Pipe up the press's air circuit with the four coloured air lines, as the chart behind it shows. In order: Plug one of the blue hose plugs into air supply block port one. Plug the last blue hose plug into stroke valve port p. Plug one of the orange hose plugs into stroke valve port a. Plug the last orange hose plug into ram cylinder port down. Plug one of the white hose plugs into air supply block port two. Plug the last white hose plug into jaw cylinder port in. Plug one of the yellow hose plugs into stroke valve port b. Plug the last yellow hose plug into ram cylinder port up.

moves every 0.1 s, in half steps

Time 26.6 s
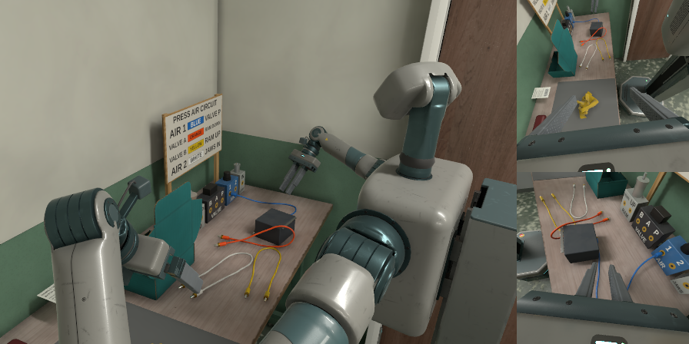C523 R537680633450576459437500578028e620639592 L464615405520577561595500469128e480623312

R504540486500482500500
R500524492
R502512496501496499500
hold
hold
hold
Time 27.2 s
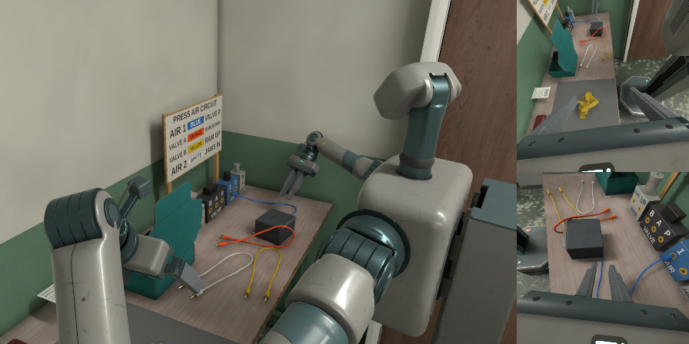C523 R537685632453577456432500574028e617641592 L464614405520577561595500469128e480624312

R492524491500498500492
R485550484e479528489
R479574476500496500500
R477578475501494501500
R478570479
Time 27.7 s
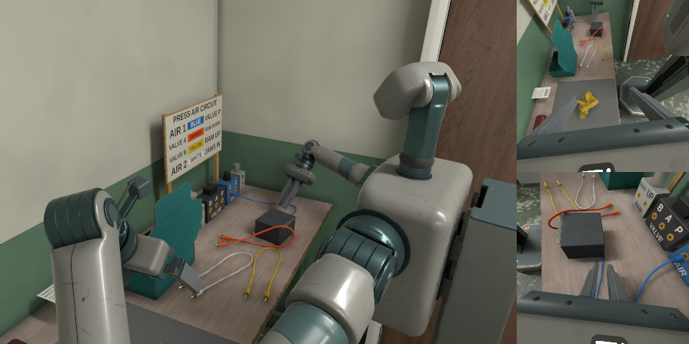C523 R534694630454576455431501572020e614646590 L464615405520577561595500469128e480623312

R483562481
R487546485
R491536487
R496520493
hold
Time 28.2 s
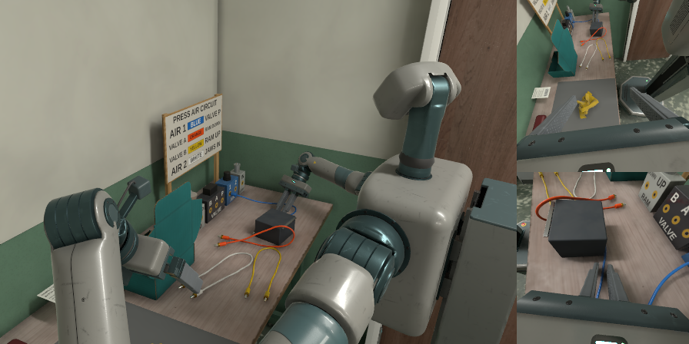C523 R531706626454576455430500571020e612650587 L464615405520577561595500469128e480624312

hold
R501498499500500500480
hold
hold
hold
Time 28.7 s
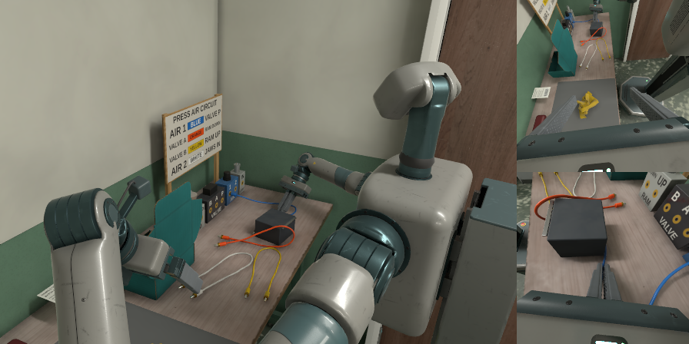C523 R531706626454576455430500571005e611650587 L464615405520577561595500469128e480624312

hold
hold
hold
hold
R499494501500514500500
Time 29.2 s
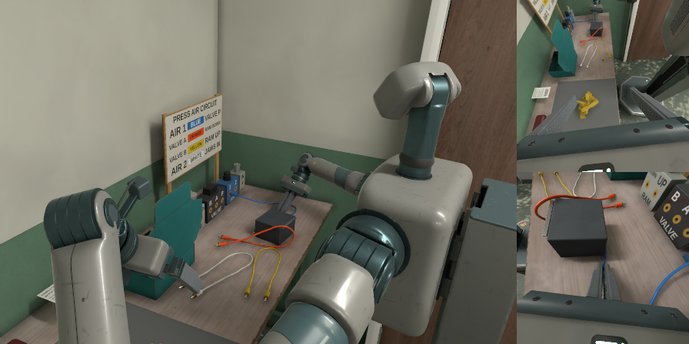C523 R531706626454576455430500571005e611650587 L464615405520577561595500469128e480624312

R496492504500530500500
R494488505500542500500
R494488505500546500500
R491488505500546500500e559524476
R490490504499546501500
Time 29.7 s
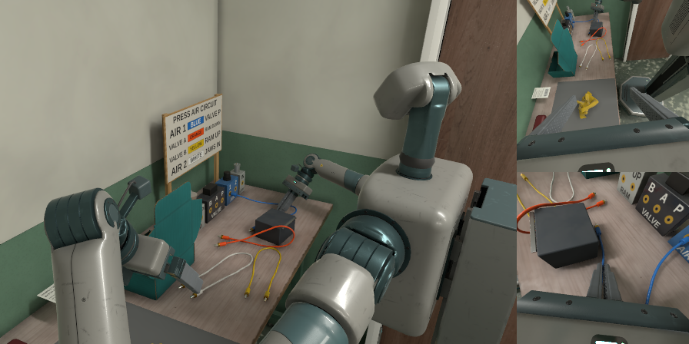C523 R529705627444577469452500588005e623654584 L464614405520577561595500469128e480624312

R490494504500546503500
R490496504500546503500
R493500504501546501500
R494504505500546500500
R495508507500546500500
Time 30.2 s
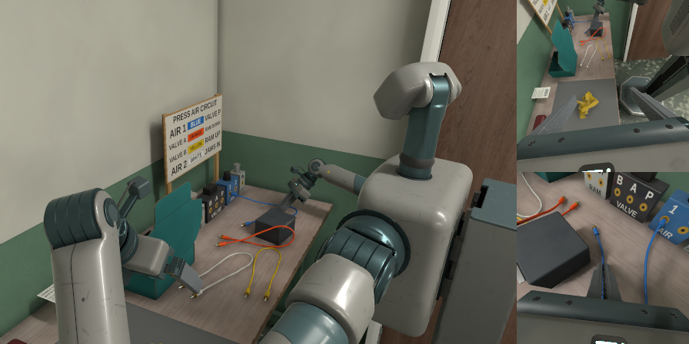C523 R527705628437577488482500598005e634657580 L464615405520577561595500469128e480623312

R497508508501544501519
R498504504501530501500
hold
hold
R501496499500502500506
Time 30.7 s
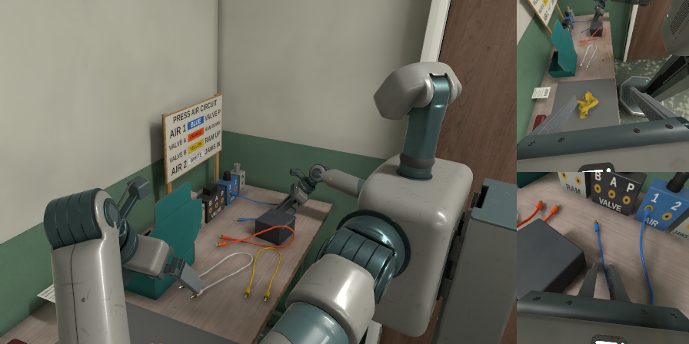C523 R526706629436577503505500600024e638659577 L464615405520577561595500469128e480623312

R497478500
R489458499500500500500e487492509
R470440500500494500500e468488518
R452438497500490500500
R441446497500488500500
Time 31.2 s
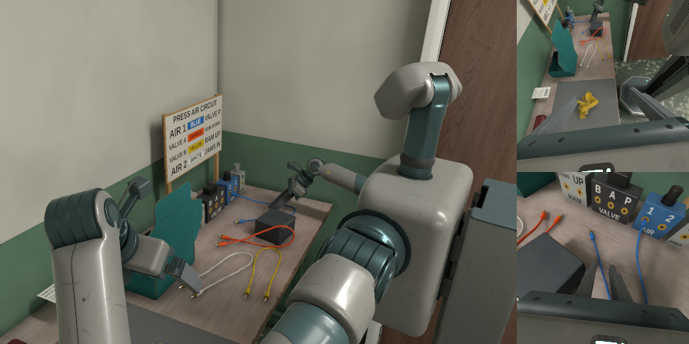C523 R522698629436577502503500600030e634657580 L464615405520577561595500469128e480623312

R438458497500490500500
R449470497499492501500
R460480498499494501500
R477488499
R489494499
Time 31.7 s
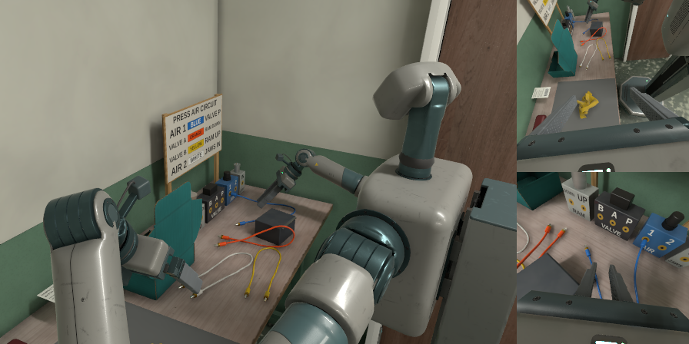C523 R511692629436577498497501600030e623656583 L464615405520577561595500469128e480623312

hold
hold
hold
hold
hold
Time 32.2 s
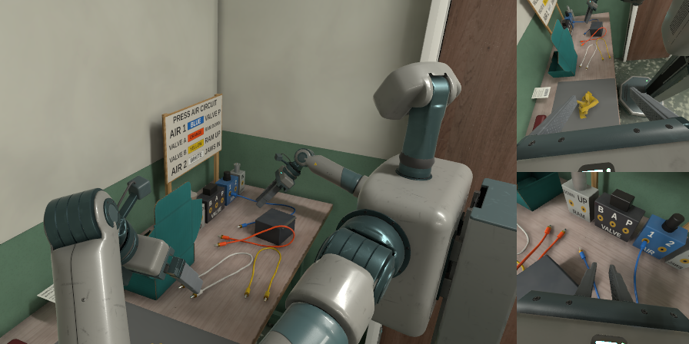C523 R510691629436577498497501600030e623656583 L464615405520577561595500469128e480623312

hold
hold
hold
hold
hold
